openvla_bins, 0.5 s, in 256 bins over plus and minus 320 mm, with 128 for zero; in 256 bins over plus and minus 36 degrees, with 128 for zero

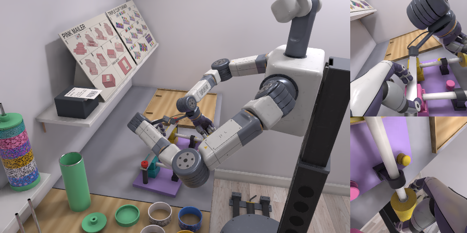R 168 120 1367, 52 84 -17, 27 3 96, 73, tips 15 3 125, 24 90 125, 6 91 125, -10 40 62, -22 39 56. L -60 101 1301, 33 73 60, -1 64 -77, 44, tips 21 -15 123, 24 -74 126, 6 -75 125, -10 -41 66, -21 -39 59. Base. Camera 861, 1 -87 -50

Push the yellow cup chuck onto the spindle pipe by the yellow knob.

128 128 128 128 128 128 191 128 128 128 128 128 128 128 127 128 128 128 129 128 128 129 128 128 128 128 128 128 125 128 120 129 128 128 128 128 128 128 128 128 128 128 128 128 128 128 128
